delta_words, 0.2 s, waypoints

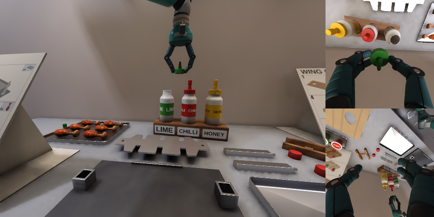R 417 -61 79, -23 89 39, -87 -1 -49, 82, tips 0 -50 145, 12 49 147, -12 49 147. L 69 -74 469, 2 100 10, -99 0 12, 34, tips 0 27 145, 12 -25 146, -12 -24 146. Base. Head 37 11. Camera 190, 0 19 98, 100 0 0

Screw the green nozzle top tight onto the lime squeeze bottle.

R right 1 down 1 near 1 tipaway 0 open 1t500500500i500500500m500500500 L right 2 tipaway 0 close 14t500484495i500513496m500512496 B488519504
